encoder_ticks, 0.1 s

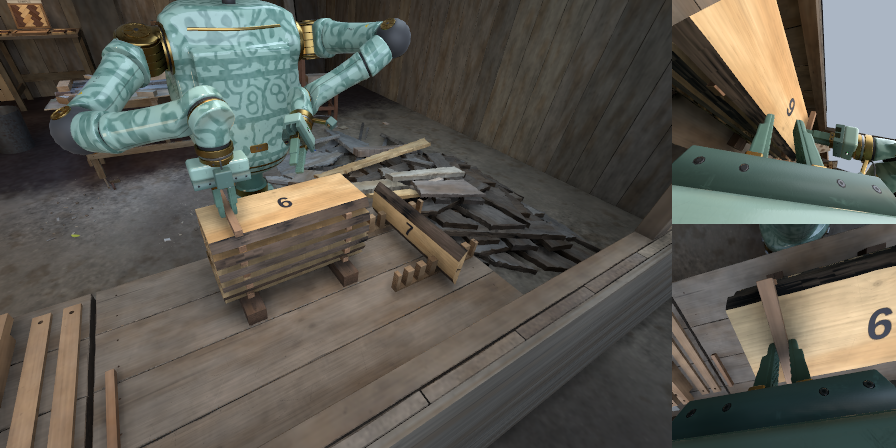R joints 70 37 -63 98 120 -131 -76, 481 -200 259, 0 0 -100, 6 100 0, 15. L joints 105 21 -129 137 28 -84 33, 407 5 282, 73 -48 -48, 22 -50 84, 28. Torso joints 419. Base. Camera 1082 -316 671, -66 44 -61, 53 85 3
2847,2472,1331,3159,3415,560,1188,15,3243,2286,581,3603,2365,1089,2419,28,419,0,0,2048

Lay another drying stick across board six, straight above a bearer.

2840,2475,1325,3158,3396,581,1172,0,3348,2281,578,3578,2569,1197,2249,28,419,0,0,2048
